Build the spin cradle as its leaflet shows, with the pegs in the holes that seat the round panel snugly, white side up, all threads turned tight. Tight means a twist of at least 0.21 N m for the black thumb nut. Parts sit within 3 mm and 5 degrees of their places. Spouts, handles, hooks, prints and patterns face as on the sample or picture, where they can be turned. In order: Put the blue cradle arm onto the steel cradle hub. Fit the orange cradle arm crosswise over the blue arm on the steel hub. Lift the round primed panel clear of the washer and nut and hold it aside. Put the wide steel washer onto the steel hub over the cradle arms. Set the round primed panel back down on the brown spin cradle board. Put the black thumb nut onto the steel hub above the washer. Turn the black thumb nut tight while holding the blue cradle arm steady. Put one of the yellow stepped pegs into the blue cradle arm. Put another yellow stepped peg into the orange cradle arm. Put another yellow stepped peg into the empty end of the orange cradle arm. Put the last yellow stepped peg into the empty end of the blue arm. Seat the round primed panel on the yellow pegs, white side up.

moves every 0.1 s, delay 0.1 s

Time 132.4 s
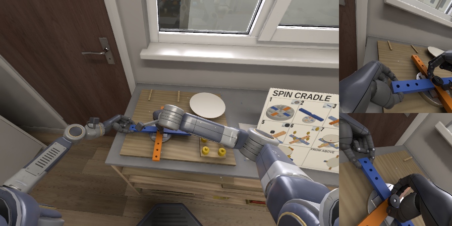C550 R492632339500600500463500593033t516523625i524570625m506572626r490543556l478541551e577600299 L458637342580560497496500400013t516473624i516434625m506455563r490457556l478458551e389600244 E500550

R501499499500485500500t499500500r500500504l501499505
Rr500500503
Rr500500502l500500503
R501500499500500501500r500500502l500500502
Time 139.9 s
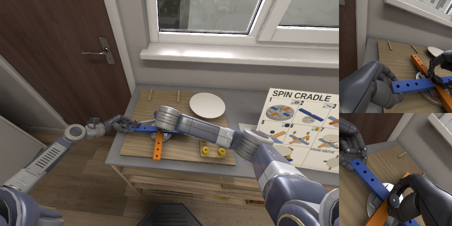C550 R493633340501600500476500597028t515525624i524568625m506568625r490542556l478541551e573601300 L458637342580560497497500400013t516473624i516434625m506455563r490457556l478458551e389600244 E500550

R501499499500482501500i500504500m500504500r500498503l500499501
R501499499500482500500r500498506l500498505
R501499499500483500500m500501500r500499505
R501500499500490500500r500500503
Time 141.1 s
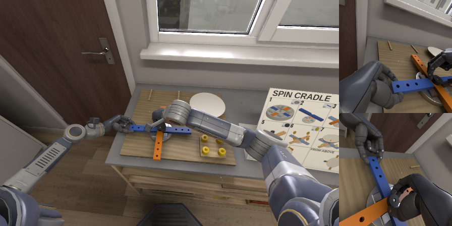C550 R493632340500600500445500584027t515525625i524568626m506567626r490540566l479539559e582599298 L458637342580560497497500400013t516473624i516434625m506455563r490457556l478458551e389600244 E500550

Rt501509498i499497499m500495498
R501500499500502500500t502521495i498494498m499490497r500500497l500500498
R501499499500515500500t502526493i498492497m499489496
R501499499500530500500t502524493i499491497r500500497l501500497
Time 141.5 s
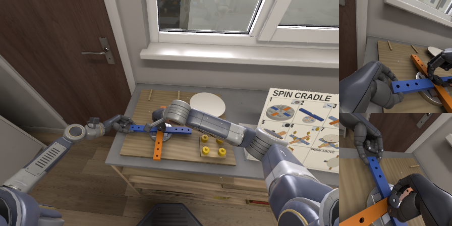C550 R493632340500600500454500589024t515527625i524566625m506565626r490540564l479539558e580599299 L458637342580560497497500400013t516473624i516434625m506455563r490457556l478458551e389600244 E500550

R500499499500536500500i499490497m500489496r500500497
R500499499500536500500t502525491i498488496m500488495r500500497l501501498e469502507
R501499499501534500500t502528490i498487496m500486494r500500497l500500498
R501499499501531500500t503530489i498486496m500485494r500500497l500500498
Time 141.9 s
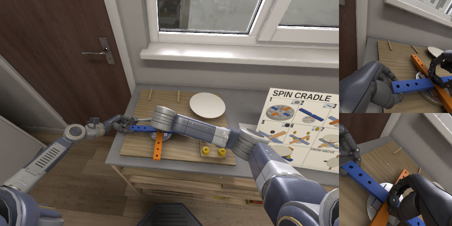C550 R493632340500600500499500600023t515527624i524566625m506566626r490540561l479540556e570601301 L458637342580560497497500400013t516473624i516434625m506455563r490457556l478458551e389600244 E500550

R501499499500526500500l500500498
R501499499500520500500t502530489r500501497l500501498e480497504
R500499499500511500500l500501498
hold
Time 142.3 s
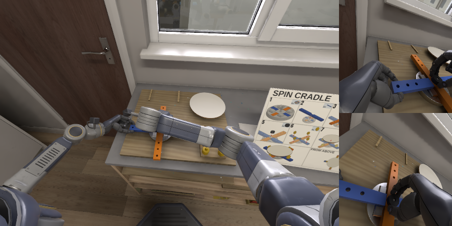C550 R493632340500600500534500594023t515528624i524566625m506566626r490541558l479540553e559601302 L458637342580560497497500400013t516473624i516434625m506455563r490457556l478458551e389600244 E500550

R501499499
Rr499501499l500501499
Rt502523493i498490497m499488496
R501499499500498500500t501508498i499496499m500496499r500501500
R501499499500496500500t500499500i500501500m500501500r501499501l500499501
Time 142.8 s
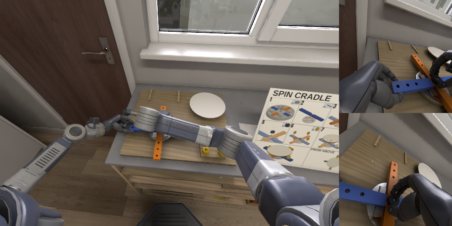C550 R493632340500600500534500594024t514527625i524566625m506566626r490542556l478542551e559600302 L458637342580560497497500400013t516473624i516434625m506455563r490457556l478458551e389600244 E500550

R501499499500495500500t500498500i500502500m500502500
R501499499500493500500t500497500i500503500m500503500
R501500499500489500500t500497500i500504500m500504500
R501500499500483500500t500495500i500505500m500505500r500499502l501499502
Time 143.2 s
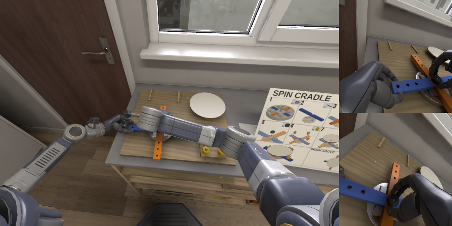C550 R493632340500600500525500597030t515524625i524569625m506569626r491541557l478541552e560601302 L458637342580560497497500400013t516473624i516434625m506455563r490457556l478458551e389600244 E500550

R501500499500469500500t500497500i500503500m500503499r499501505l501498503e531498496
R501499499500455500500r499500505l501499505
R502499499500449501500r499499504e545494492
R502499499500448501500r500499503l500500503
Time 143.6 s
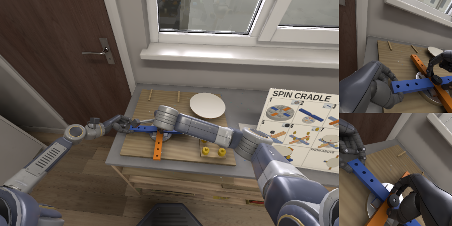C550 R493633340501600500472500596037t515521625i524572626m506572625r490541562l479539556e573600300 L458637342580560497497500400013t516473624i516434625m506455563r490457556l478458551e389600244 E500550

R501499499500451501500r500500502
R500499499500454501500t500501500r500500502l500500502
R501499500500455501500r500500502
R501499500500456501500i499500500
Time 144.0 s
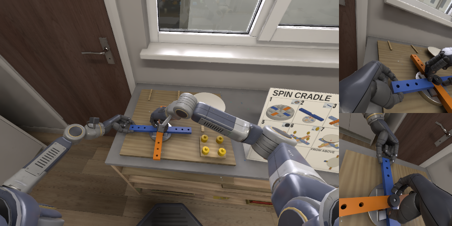C550 R492632340501600500415501553036t515521625i524572626m506572625r490540565l479539559e586595298 L458637342580560497497500400013t516473624i516434625m506455563r490457556l478458551e389600244 E500550

R501499500499456500500
R500499499500454500500
R500499499500452501500e474486517
R501499499500450501500
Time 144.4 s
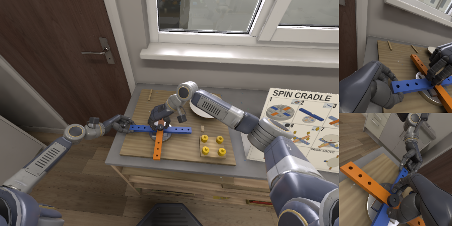C550 R493632340501600500401501487036t515522625i523572626m506572625r490540566l479539560e582591303 L458637342580560497497500400013t516473624i516434625m506455563r490457556l478458551e389600244 E500550

R500498499500448500500
R500499498500448500500
R500499499500448500500
R501499499500448500500e439473508
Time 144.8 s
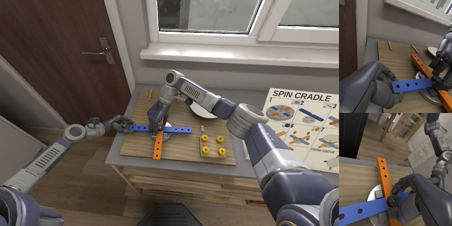C550 R492632340500600500447500415036t515522625i523572625m506572625r490540566l479539560e558581312 L458637342580560497497500400013t516473624i516434625m506455563r490457556l478458551e389600244 E500550

R501499499500453500500
R501499499501472500500
R502499499
hold
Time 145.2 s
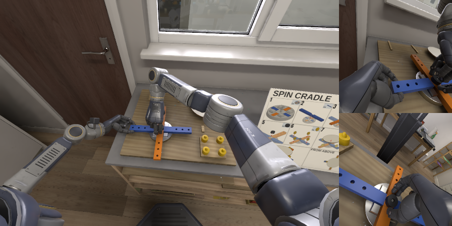C550 R493632340500600500489500401036t515522625i523572626m506572625r490540566l479539560e544575313 L458637342580560497497500400013t516473624i516434625m506455563r490457556l478458551e390600244 E500550

R503500499500500500500
hold
hold
R501500500t500506500i500495500m500495500
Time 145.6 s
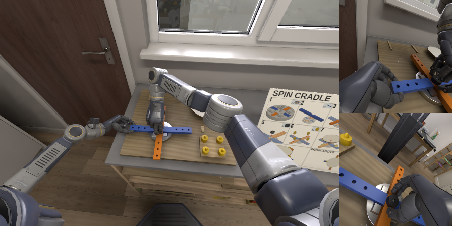C550 R493632340500600500489500401036t515522625i523572626m506572625r490540566l479539560e543574312 L458637342580560497497500400013t516473624i516434625m506455563r490457556l478458551e389600244 E500550

R501501501i500489500m500490500
Rt500506500i500495500m500493500
R502500499500503500500t500501500m501500500
R502500499501521500500t501513497i499495498m500497498r500501499l500500499
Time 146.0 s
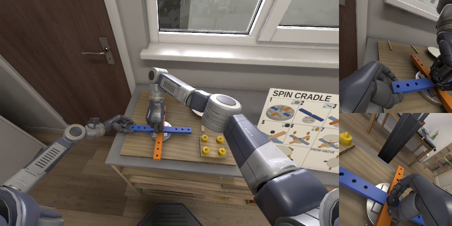C550 R493633341500600500487500401027t515525625i524567626m506567626r490540566l479539560e543575313 L458637342580560497497500400013t516473624i516434625m506455563r490457556l478458551e389600244 E500550

R502500499501540500500t502523493i499489497m500491496r500500497l501500497e549517501
R502500499500549500500t504531488i498485495m499486494
R502500499500551500500t504529489i498485495r500500497e555522490
R501499498500551501500t505529489i498484495m499485494r500500497l501500497
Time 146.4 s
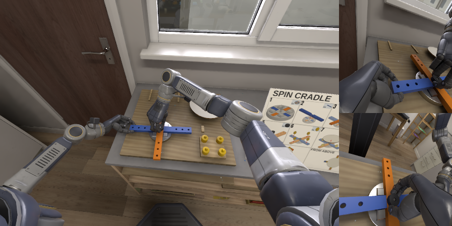C550 R493633341501600500435501424023t513529624i524567625m506567625r490540563l479539557e559581312 L458637342580560497497500400013t516473624i516434625m506455563r490457556l478458551e389600244 E500550

R500499498500547501500r500500497e545518483
R500499499500529501500t506528489r500500497
R500499499500510501500t507529489r500500497l500500498
hold
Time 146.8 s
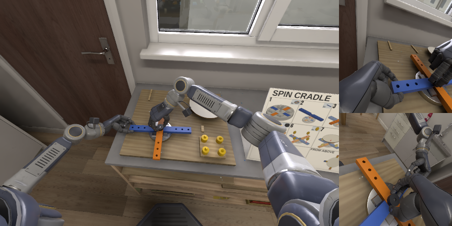C550 R493633341500600500405500469023t512529624i525566625m506566625r490540560l479539554e577588306 L457637342580560497497500400013t516473624i516434625m506455563r490457556l478458551e389600244 E500550

hold
R501499499500520500500t508529489r500501498l500501499
R501499499500540500500
R501499499500531501500e519504490
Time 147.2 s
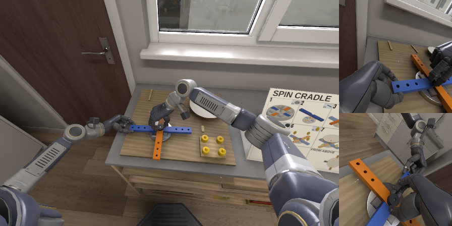C550 R493633340500600500401500490022t513528624i525566625m506566625r491540558l479540553e580589304 L458637342580560497497500400013t516473624i516434625m506455563r490457556l478458551e389600244 E500550

R501499499500512501500t508529489r499501499l500501499
R500499499500503500500
hold
Rt510529489i496484495r500502499l500501499
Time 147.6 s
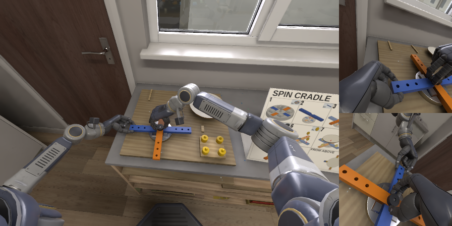C550 R493633340500600500400500509022t512528624i525566625m506566625r490541557l478541552e585590302 L457637342580560497497500400013t516473624i516434625m506455563r490457556l478458551e389600244 E500550

R500499499500501500500
R501499499500516500500e499516491
R501500498500534500500e498531482
R501499499500534500500
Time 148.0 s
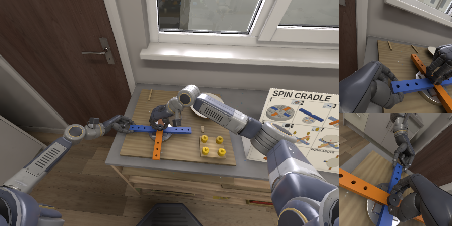C550 R493633340500600500406500533023t513528624i524566625m506566625r490543556l478542551e585597298 L457637342580560497497500400013t516473624i516434625m506455563r490457556l478458551e389600244 E500550

R501499500501518500500
R501499500t511530489
hold
Rt512530488
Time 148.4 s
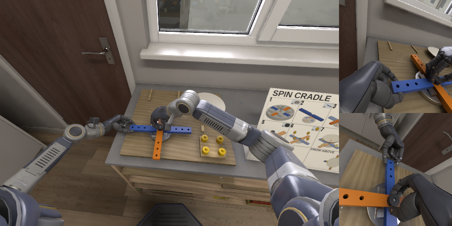C550 R492633340500600500412500547023t512528624i524565625m506566625r490543556l478542551e585599297 L458637342580560497497500400013t515473624i516433625m506455563r490457556l478458551e389600244 E500550

R501499500500512500500
R501500500500531500500
R501499500500537500500
R501499500500523500500t514531488
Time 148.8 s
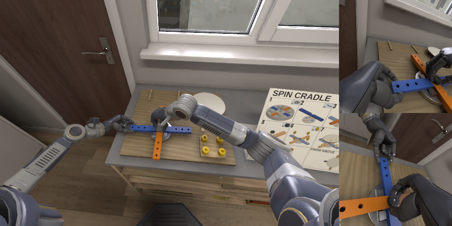C550 R492633340500600500432500573022t510528624i524565625m506566625r490543556l478542551e582602296 L458637342580560497497500400013t516472624i516433625m506455563r490457556l478458551e389600244 E500550

hold
R502499500t518531488
hold
R502499500500509500500
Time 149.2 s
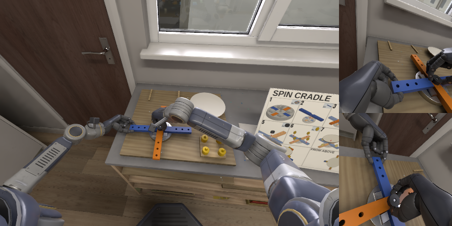C550 R492633340500600500437500577023t510528624i524565625m506566625r490543556l478542551e581602295 L458637342580560497497500400013t516472624i516433625m506455563r490457556l478458551e389600244 E500550

R502500499500530499500
R499500497500538500500t516530488m500491496
R498499497501524500500
Rm500495498
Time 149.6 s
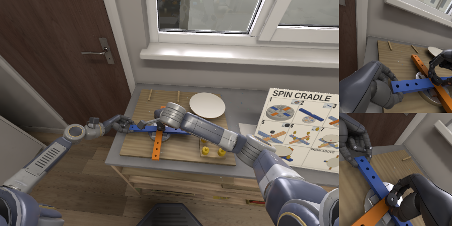C550 R493633341500600500472500596018t511529624i524566626m506559622r490543556l478542551e574605296 L457637342580560498497500400013t515472624i516433625m506455563r490457556l478458551e389600244 E500550

Rt517527489m500498499
Rt517526490m500498500
R497499498500499501500t511516496i498490497m500499500
R497499498499495501500t502503500i500498500m500499500
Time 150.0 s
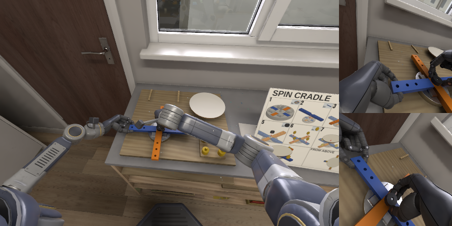C550 R493633341500600501472499596018t511529624i524566626m506560623r490543556l478542551e574605296 L457637342580560498497500400013t515472624i516433625m506455563r490457556l478458551e389600244 E500550

R497499498499491500500t500499500i500501500m500501500e506495502
R498500497500488500500t500498500i500503500m500503500
R499500497500486500500t501498500i500504500m500504500
R499500497500483500500t502494500i500506500m500508501r500499501l500499501
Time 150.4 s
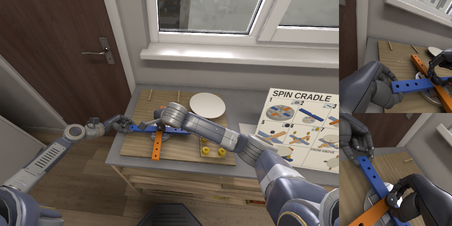C550 R493633341500600501459499591024t510526624i524568626m506561623r490543556l478542551e577604296 L457637342580560497497500400013t515472624i516433625m506455563r490457556l478458551e389600244 E500550

R499500498499479500500t504494500m500510502r500497503
R501500499499472500500i500502500m500510502r500498506l501498505
R502499499500464500500t503499500m500504501r500499504l501499504e517487503
R501500497500458501500i500497499r500500503l501498504
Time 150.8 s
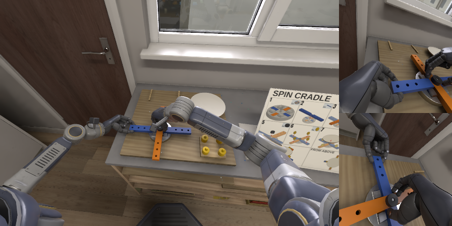C550 R493633341501600501424500565039t514520624i523576626m506573625r490540561l479540555e584600296 L457637342580560497497500400013t515473624i516434625m506455563r490457556l478458551e389600244 E500550

R499500496499462501500r500500502l500499504
R498499494499478501500i501495499r500500502l500500504
Rt500503500i502498499r500500504
Rt500508499i502497500m500497500r500500502l501500500
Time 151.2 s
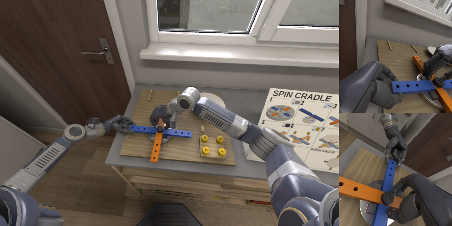C550 R493633341500600501406500535037t515521624i522573625m506572625r490540563l478539559e585597297 L458637342580560497496500400013t515473624i516434625m506455563r490457556l478458551e389600243 E500550

Rt499500500i501500500m500500501r500500502l501500501
Rt500498500m500501500r500500501
Rt500496500l500500501
R501500500t500498500
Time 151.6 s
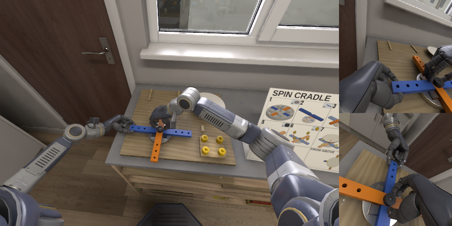C550 R493633341500600500406500535034t515522624i524572625m506572625r490540566l479539560e585597298 L458637342580560497496500400013t515473624i516434625m506455563r490457556l478458551e389600244 E500550

hold
hold
R500499494
R500499490t500504500i500497500m500497500
R500499492t500511500i500490500m500489500 Lt505480494
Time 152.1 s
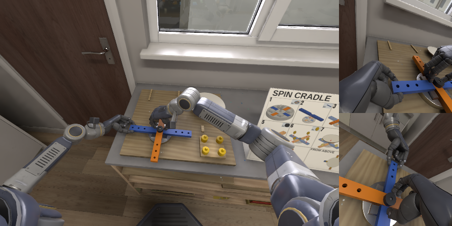C550 R492633339500600500406500534036t515521624i524572625m506572625r490540566l479539560e585598297 L458637342580560497496500400013t515473624i516434625m506455563r490457556l478458551e389600244 E500550

Rt501507499i499498500m500497500l500500499
Rt500499500i500499500m500499500l501500500
Rt501508498i499496499m500497498l500500499
Rt502519495i499490498m500490497r500500497l500500498
